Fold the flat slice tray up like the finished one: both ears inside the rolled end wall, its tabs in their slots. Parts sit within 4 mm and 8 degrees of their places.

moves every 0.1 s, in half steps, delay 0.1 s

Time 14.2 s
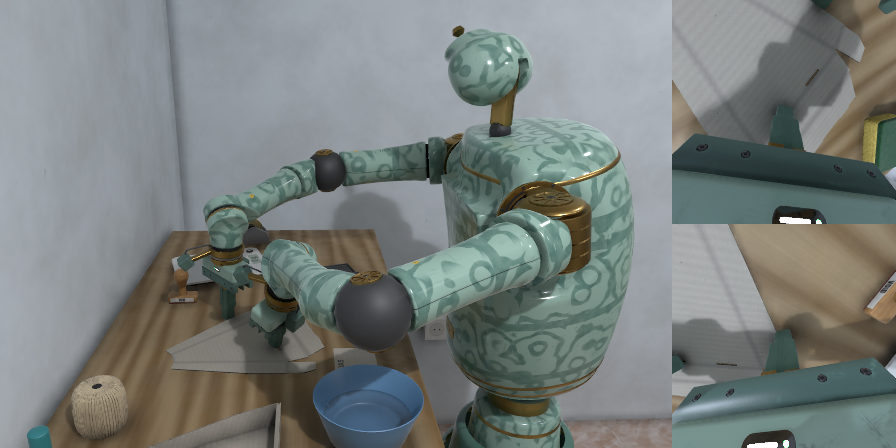C519 R448641514496600503429495570000e497575566 L474640487483591539561479576000e513577401

R511492487490498491500
R511488487487498487500
R511486485485500485500
R513484483483500483500
R515482481481498483500
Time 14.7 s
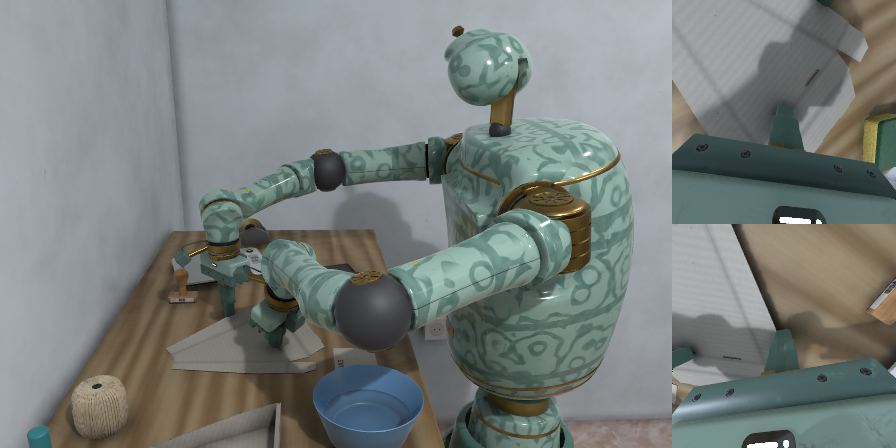C519 R449638513503600496429505570000e497575567 L474640487483591539561479576000e513577401

R517482479481498481500
R521484475481500481500
R526486471483500481500
R528494467485498485500
R530502468489498487500
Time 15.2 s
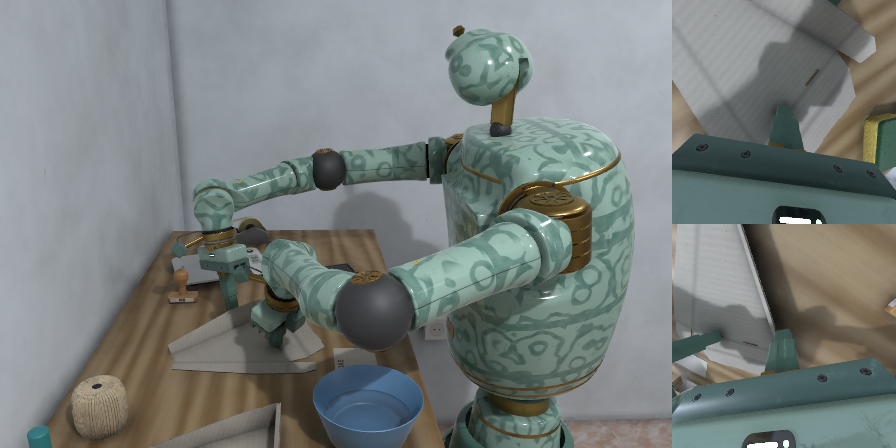C519 R452633510517597483431524568000e497574567 L474640486483591539561479576000e513577401

R528510471491500489500
R523510475491500489500
R519516479491500489500
R515518483492500492500
R511516489494500496500
